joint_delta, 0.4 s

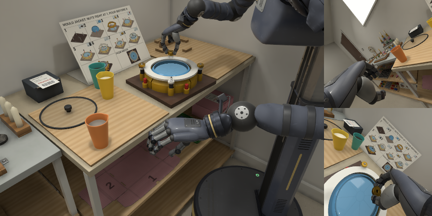R joints 15 47 -40 133 11 -96 72, 423 -233 952, 0 0 -100, 93 -37 0, 21, tips 15 26 124, 23 62 125, 6 64 125, -10 43 56, -22 42 51. L joints -45 31 10 128 -19 -24 53, 374 354 916, 50 7 -87, -86 -11 -50, 44, tips 15 -18 124, 21 -76 125, 4 -77 125, -12 -77 121, -27 -78 109. Torso joints 802. Base. Camera 302 863 1396, 12 -82 -56, -99 -14 -1

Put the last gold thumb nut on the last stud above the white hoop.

R554407390505471509405485t500508498i500496499m500495498r500501500l500500500 L501499499498499502500501t500500500i500500500m500500500r500500500l500500500 T501 B500500500
